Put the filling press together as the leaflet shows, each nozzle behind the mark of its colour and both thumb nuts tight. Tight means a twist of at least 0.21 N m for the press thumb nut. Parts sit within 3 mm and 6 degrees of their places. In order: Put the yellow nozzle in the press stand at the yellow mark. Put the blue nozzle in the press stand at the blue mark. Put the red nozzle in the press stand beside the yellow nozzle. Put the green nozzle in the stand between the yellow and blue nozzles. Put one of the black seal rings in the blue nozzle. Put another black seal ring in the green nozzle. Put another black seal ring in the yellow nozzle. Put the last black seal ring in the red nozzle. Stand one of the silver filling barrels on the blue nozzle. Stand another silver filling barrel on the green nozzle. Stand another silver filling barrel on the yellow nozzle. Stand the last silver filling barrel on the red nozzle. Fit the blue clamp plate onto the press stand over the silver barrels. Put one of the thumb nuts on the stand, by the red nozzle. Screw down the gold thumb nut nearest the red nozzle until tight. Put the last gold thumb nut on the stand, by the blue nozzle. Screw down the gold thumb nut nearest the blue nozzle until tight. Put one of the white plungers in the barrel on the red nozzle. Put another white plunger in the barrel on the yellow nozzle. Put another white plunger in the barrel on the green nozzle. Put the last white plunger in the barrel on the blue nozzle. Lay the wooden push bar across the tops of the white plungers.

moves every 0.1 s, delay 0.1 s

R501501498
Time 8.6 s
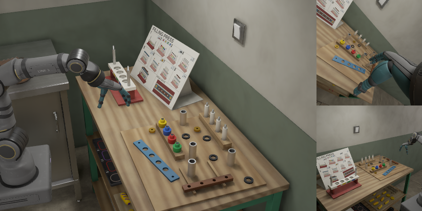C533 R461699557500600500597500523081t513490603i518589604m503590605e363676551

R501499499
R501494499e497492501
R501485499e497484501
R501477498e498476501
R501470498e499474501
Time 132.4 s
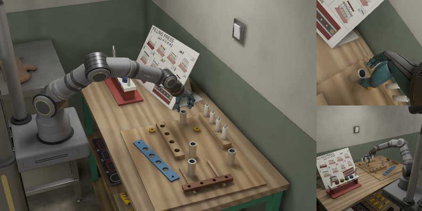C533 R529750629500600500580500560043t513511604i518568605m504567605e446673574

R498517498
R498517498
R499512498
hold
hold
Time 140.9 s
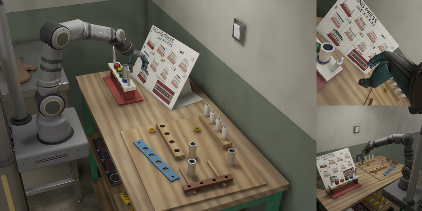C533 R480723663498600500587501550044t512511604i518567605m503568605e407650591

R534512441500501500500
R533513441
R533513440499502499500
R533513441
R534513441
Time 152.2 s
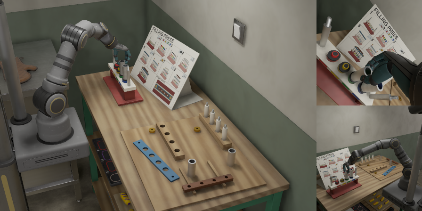C533 R456731705501600500590499544024t513520604i518556605m504556605e420661614

Rt500499500i500501500m500501500
Rt500499500i500502500m500502500
Rt500498500i500503500m500503500
Rt500497500i500503500m500503500
Rt500492500i500509500m500509500
Rt500494500
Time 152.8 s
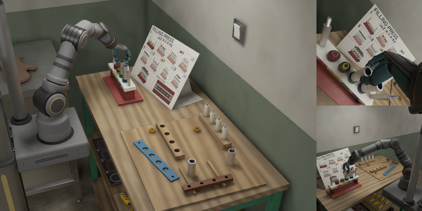C533 R456731705501600500590499544031t513517605i518560606m504560605e420661614

hold
hold
Rm500501500
hold
R499494497
R499484497
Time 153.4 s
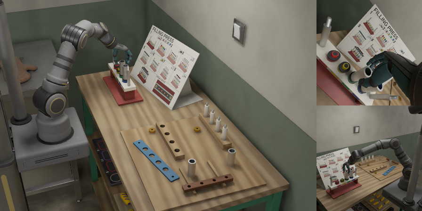C533 R456731705501600500590499544044t513511605i518567606m504567605e420661614

R502470493
R506459486
R512457473
R518464458
R524477446
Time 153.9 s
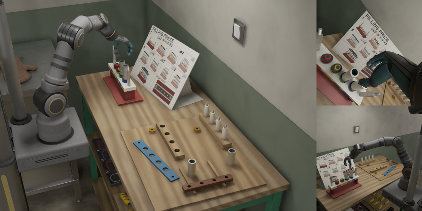C533 R459716698501600500590499544044t513511605i518567606m504568605e416656606

R527491439
R528501437
R529508437
R529511437
R529513437
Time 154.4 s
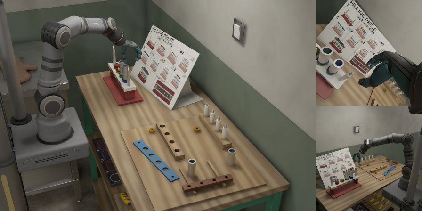C533 R472716673501600500590499544044t513511605i518567606m504568605e406650593

R528513436
R528514436
R528513436
R528513437
R528513437
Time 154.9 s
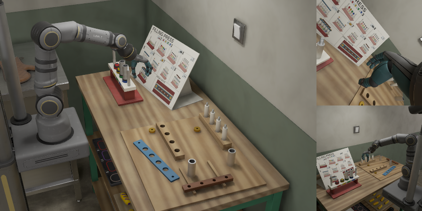C533 R484721647501600500590499544044t513511605i518567606m504568605e400649588

R528513436
R528514436
R528514436
R529514436
R529514436500500500500
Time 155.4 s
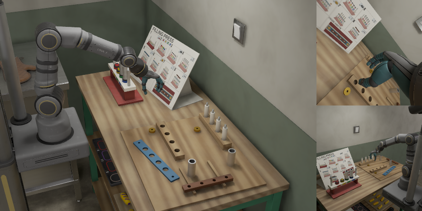C533 R496727621501600500590499544044t513511605i518567606m504568605e404649586

R529514436
R528514437
R528514437
R528514437e530510482
R528514437
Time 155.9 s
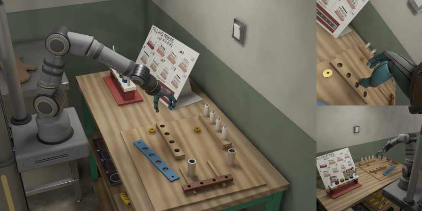C533 R509733595501600500590499544044t513511605i518567606m504568605e416652581

R528514437500500500500
R528514438
R529515438
R529515438
R529514438
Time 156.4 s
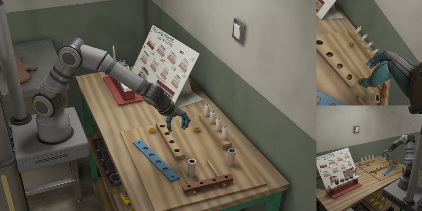C533 R521738569500600500590500544044t513511605i518567606m504568605e430660570

R527515439
R526517443
R521521453
R515526466
R508524480
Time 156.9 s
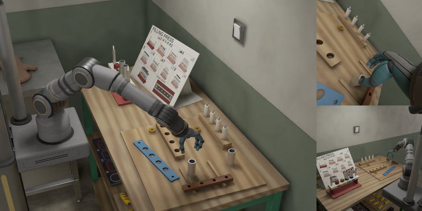C533 R532746547500600500590500544044t513511605i518567606m504568605e442674559

R504516490
hold
hold
hold
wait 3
R500501499
